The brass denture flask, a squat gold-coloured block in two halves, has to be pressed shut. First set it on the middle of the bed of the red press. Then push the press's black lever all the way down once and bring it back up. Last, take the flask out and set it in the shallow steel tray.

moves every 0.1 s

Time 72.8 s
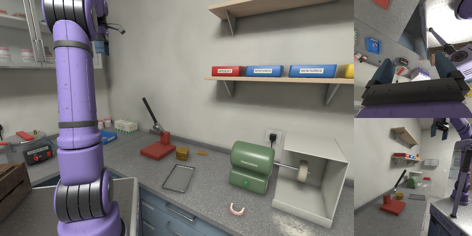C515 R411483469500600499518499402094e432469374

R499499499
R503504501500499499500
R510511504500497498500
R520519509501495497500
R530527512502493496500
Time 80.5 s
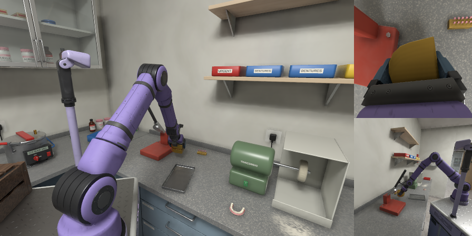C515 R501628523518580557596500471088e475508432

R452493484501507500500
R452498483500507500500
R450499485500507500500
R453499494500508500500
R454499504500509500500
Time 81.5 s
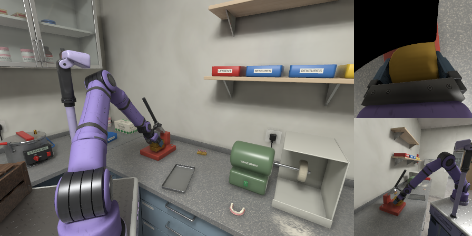C515 R465630537533580550584500445088e415517444

R496498520500503500500
R498497509
hold
hold
hold
R499497498500500499500
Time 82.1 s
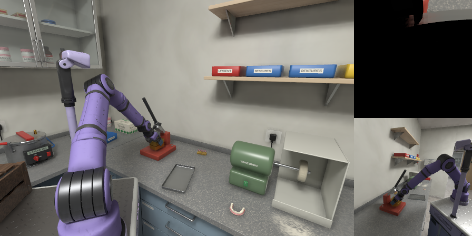C515 R464631541534580549583500444088e412521446

hold
R500498498
R503501496501500500500
R503504495
R501504496
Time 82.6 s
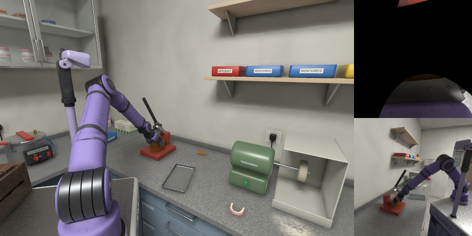C515 R465633540534580550583500444088e413522447

R500503498
R500501498
R499502498500500500510
hold
R499501499
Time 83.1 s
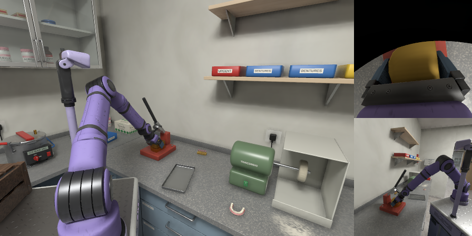C515 R465635540535579550583500444094e413523448

hold
hold
hold
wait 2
Re503498500
hold
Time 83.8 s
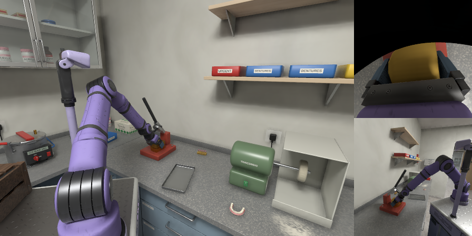C515 R465635540534580550583500444094e414523448

Re506498500
hold
Re506497500
hold
Re506498500
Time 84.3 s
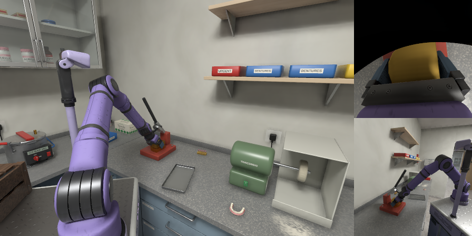C515 R465635540534580550583500444094e417522448

hold
Re506498500
Re507497500
Re508497500
hold
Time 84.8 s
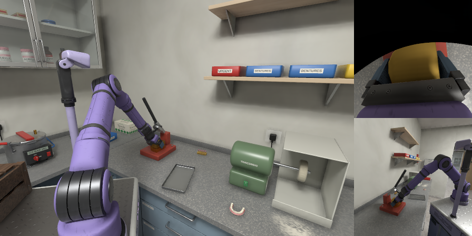C515 R465635540534580550583500444094e420521448

Re508497500
Re511497500
Re512497500
R500498499e513496500
Re516496499
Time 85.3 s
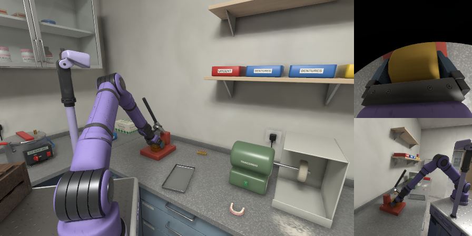C515 R465635540534580550583500444094e426519447

R498496496e515494497
R495490491e505489493
R489482485e494483487
R485475479e490475480
R482471476499500500500e503470476
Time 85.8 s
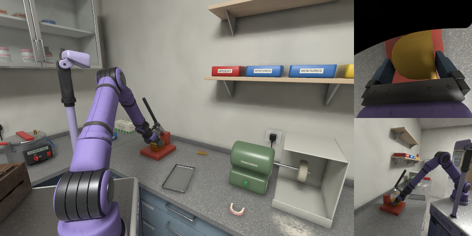C515 R462630536534580550583500444094e427511442

R479467478497498500500e521468474
R474465484494496500500
R469464492489493501500
R464461497485490501500
R464460500484489501500
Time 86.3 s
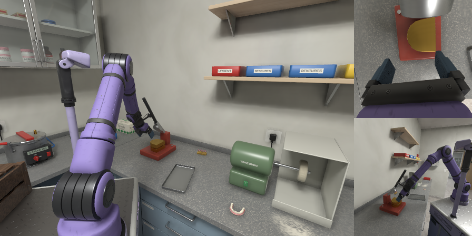C515 R449612528530585543587494451094e442498430

R462460500484489500500
R464461500484490499500
R465461500484490499500
R473462501485490498500
R480462503485489497467
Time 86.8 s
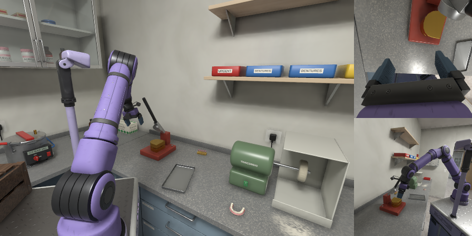C515 R429589529525595519595480475094e445498429

R489463504485489496500
R498465505486490495500
R507466507486490494500
R515466508486490493500
R525468510487490492500
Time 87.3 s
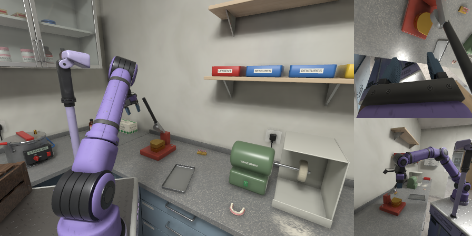C515 R429570533532595498595468501061e443504435

R532469511487490492500
R536471511488490492500
R534475510490491492500
R525481507493494493500
R515488504496496495500
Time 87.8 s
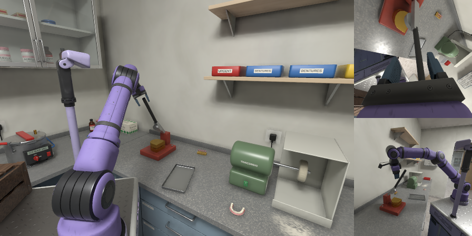C515 R446556538545588486588459524061e443512443

R506494501
hold
R500499499
hold
hold
R502501493
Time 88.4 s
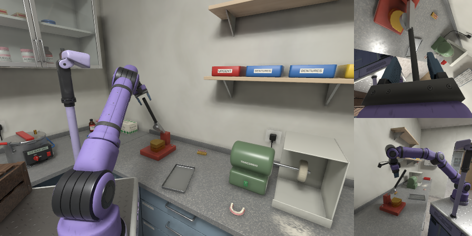C515 R448555539547587486587458526061e443513444

R504503486
R507505480500501500500
R508506477
R509507475e514480481
R508506476
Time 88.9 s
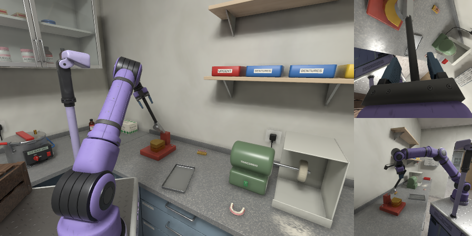C515 R453559528547587485587458525061e448504435

R506505481
R504503486
R502501493
R501500496500500500460
R501500497501500500460
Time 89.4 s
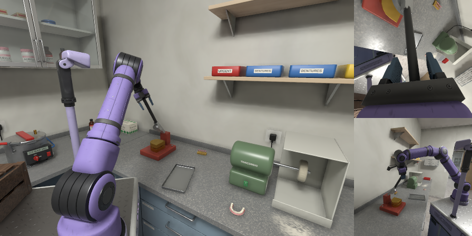C515 R454561524547587484587458525058e450500431

R501500497501500500460
R501499497501500500464
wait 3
R501499497
hold
hold
R497504492504500498500
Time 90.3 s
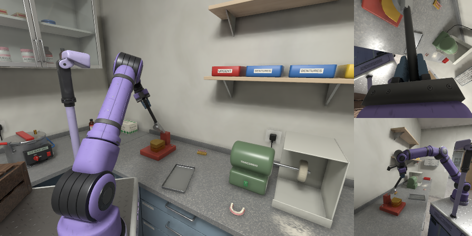C515 R454561524547587484587458525022e450500431

R493510486507500496500
R489518479510500494500
R486525475513499492500
R484531473514499491500
R484534473515500490500
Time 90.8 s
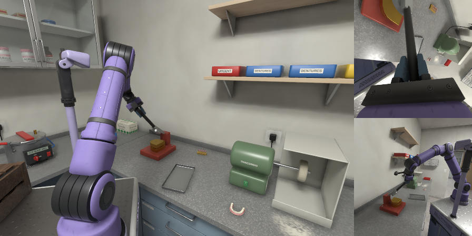C515 R446574512559581502580442514022e445491421

R486537475515500490500
R487538478515500490500
R488540480515500490500
R489542482515500490500
R491542485515500490500
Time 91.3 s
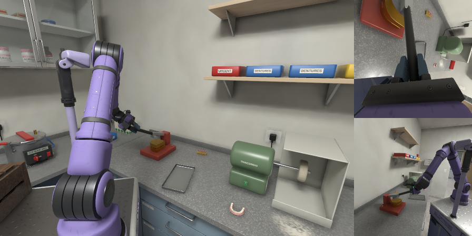C515 R439595502572565522568426496022e435490421

R493544487515499490500e480519522
R495546489515499489500e484526529
R496546492515500490500e483532533
R498546495515500490500e484538536
R499544497514499490500e485541535
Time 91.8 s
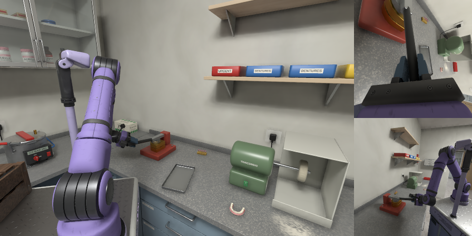C515 R437615498582544536553418478023e427503434

R500541497513500493500
R500500501502500499500
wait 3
R499501501
R499500501
R500492502500500500500
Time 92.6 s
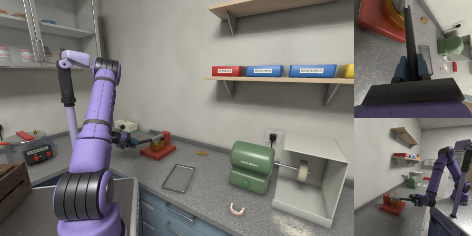C515 R437615498582546534554418480022e427504435

R501481503496500503500
R503464506491500506500
R505453509488499508500
R508449514486499509500
R510449517486499510500
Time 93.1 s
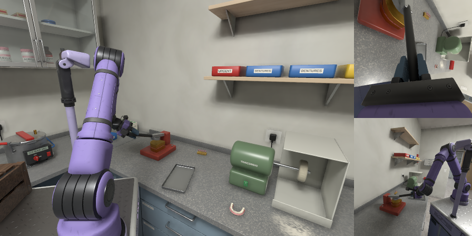C515 R439598501575562523565424495022e435493424

R513450521486499510500
R515451524486498510500
R517454527486498510500
R519457529486498510500
R521460531487498509500
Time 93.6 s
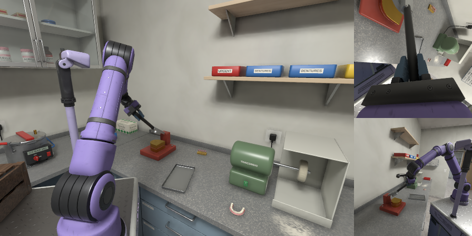C515 R446574512560580501579441516022e446491421

R522464532488498509500
R520472529490499508500
R516480524493499506500
R511488516497499503500
R508494511499499501525
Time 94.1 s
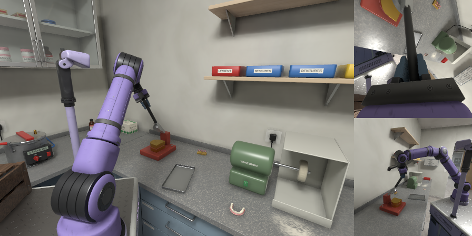C515 R453561523548586484586457526022e451500431

hold
R504499503502499500500
hold
hold
hold
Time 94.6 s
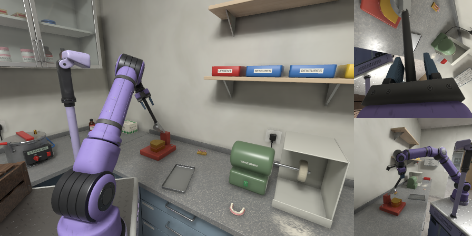C515 R455560525548587485586457527047e452501432

hold
hold
hold
R498499498
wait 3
R494496507502502501540
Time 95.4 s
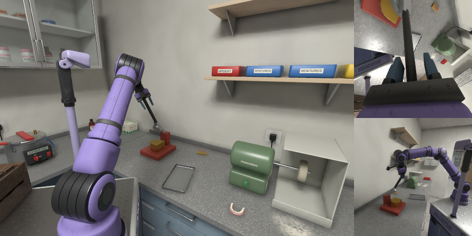C515 R455560526547587485587457526047e451501431

R488494516504504503540
R480494524507506505540
R473495528510508507540
R466506518511509508540
R461518502512509507540e497496497
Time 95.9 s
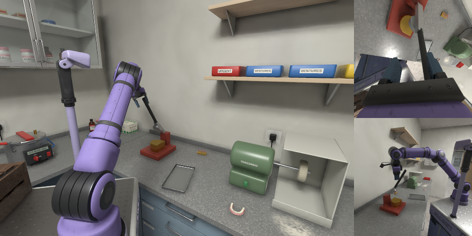C515 R444560537537593492593464510059e447508439

R458524491513510507535
R460527487513509506500
R467530486513509506500
R476531487514510506500
R488534489514510505500
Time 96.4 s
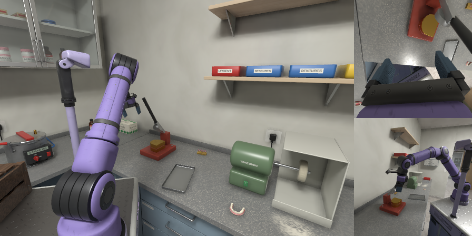C515 R424578531527596513595476482094e445500432

R498536490514510504500
R512538492515510503500
R521538493514510503500
R528538495514509502500
R533538496514509501500
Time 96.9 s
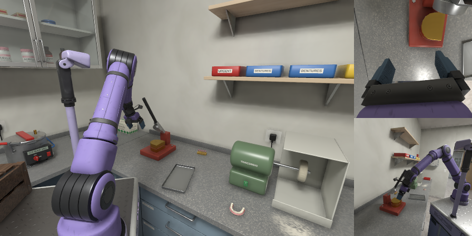C515 R435599528527591533591488460094e445497428

R535536496513509500500
R535535496513509499500
R532533496513508499500e482507508
R529530496512508499500
R523522497509506499500
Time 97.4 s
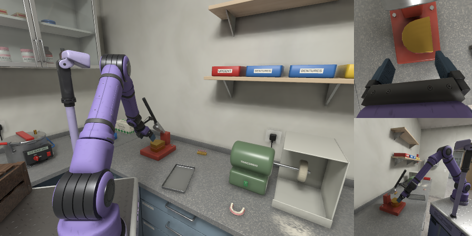C515 R452618526534581548583498444094e437499431

R514514497506504499500
R507505498
hold
hold
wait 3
R499500500
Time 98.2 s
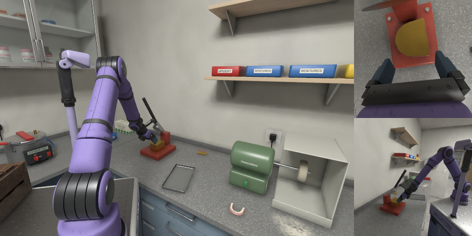C515 R455620526536579550582499442094e432501433

R500500500
hold
hold
hold
R503504505
R508511511
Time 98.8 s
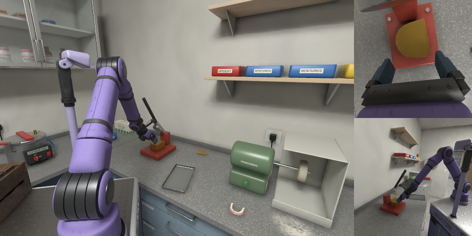C515 R456621526536579550582499442094e432503434

R511516515499499501500
R512517517
R512517518
R510517517
R509515514
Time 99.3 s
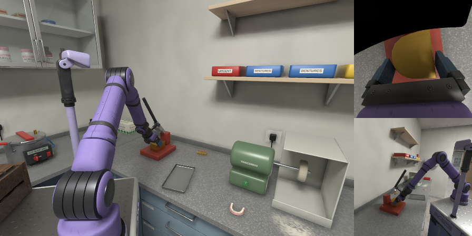C515 R462630535535580549582500443094e438513443

R509513512
R505507508
R502503504
hold
hold
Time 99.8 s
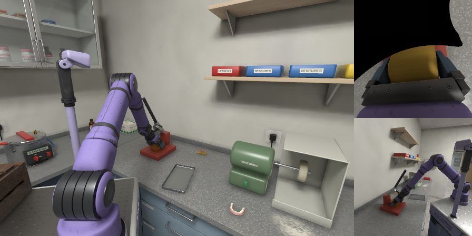C515 R466636540534580549582500443094e440518447

hold
R499498499500500500460
R499498499500500500460
R500498499500500500460
R500498499500500500490
R500498499500500500490
R500498499500500500490
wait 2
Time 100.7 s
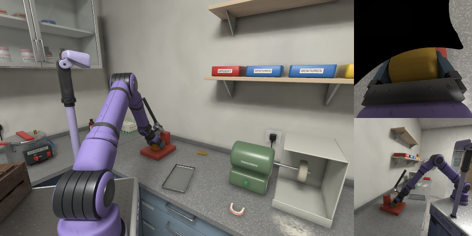C515 R466636541534580549582500443088e440518447

hold
hold
R499490494
R499482487500501499500
R506480478501507499500
R513484470501514500500
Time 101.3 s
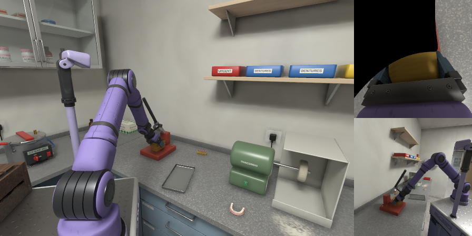C515 R467631535537580548579500439088e438513443

R518489464500517500500
R522491460500519500500
R523494459500519500500
R523494459500519500500
R522494459500519500500
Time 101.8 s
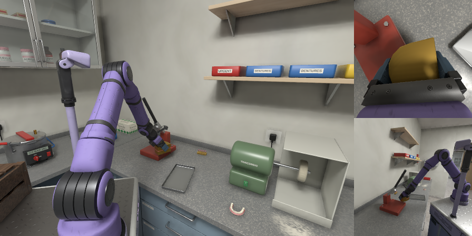C515 R479629515551580533555500416088e437506437

R523493458500519500500
R523494458500519500500
R524494457500520500500
R523495457499520500500
R523495457499519500500
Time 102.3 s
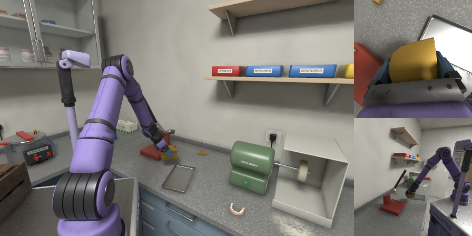C515 R490627495558580515525500403088e439500432

R524496456500519500500
R522499457500519500500
R521503459500519499500e512500499
R520506461500520499500
R516509466500518500500
